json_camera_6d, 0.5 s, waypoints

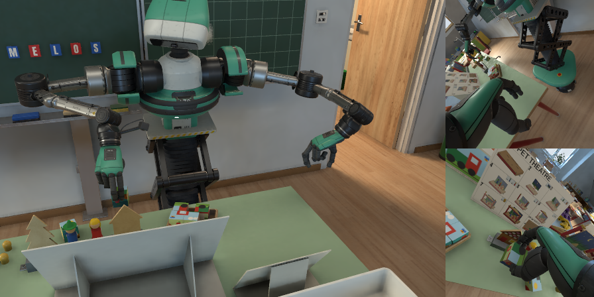R -308 128 1115, -1 89 47, 18 46 -87, 41, tips 15 19 124, 24 74 125, 7 74 125, -10 43 56, -22 41 51. L 335 52 1301, -2 89 45, 100 5 -7, 55, tips 15 -12 124, 24 -82 125, 6 -82 125, -10 -40 66, -22 -39 60. Camera 772, 1 -89 -45
{"right": {"position": [-0.308, 0.128, 1.115], "rotation": [0.984, -0.073, 0.161, 0.176, 0.460, -0.870], "gripper": 0.041, "thumb": [0.015, 0.019, 0.124], "index": [0.024, 0.074, 0.125], "middle": [0.007, 0.074, 0.125], "ring": [-0.010, 0.043, 0.056], "little": [-0.022, 0.041, 0.051]}, "left": {"position": [0.335, 0.052, 1.301], "rotation": [0.084, -0.443, 0.892, 0.996, 0.053, -0.067], "gripper": 0.055, "thumb": [0.015, -0.012, 0.124], "index": [0.024, -0.082, 0.125], "middle": [0.006, -0.082, 0.125], "ring": [-0.010, -0.040, 0.066], "little": [-0.022, -0.039, 0.060]}}

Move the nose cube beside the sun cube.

{"right": {"position": [-0.504, 0.159, 1.066], "rotation": [0.867, -0.217, 0.448, 0.498, 0.401, -0.769], "gripper": 0.026, "thumb": [0.016, 0.030, 0.123], "index": [0.023, 0.068, 0.124], "middle": [0.007, 0.070, 0.124], "ring": [-0.010, 0.043, 0.056], "little": [-0.021, 0.040, 0.052]}, "left": {"position": [0.335, 0.052, 1.301], "rotation": [0.084, -0.444, 0.892, 0.996, 0.052, -0.068], "gripper": 0.055, "thumb": [0.015, -0.012, 0.124], "index": [0.024, -0.082, 0.125], "middle": [0.006, -0.082, 0.125], "ring": [-0.010, -0.040, 0.066], "little": [-0.021, -0.039, 0.059]}}
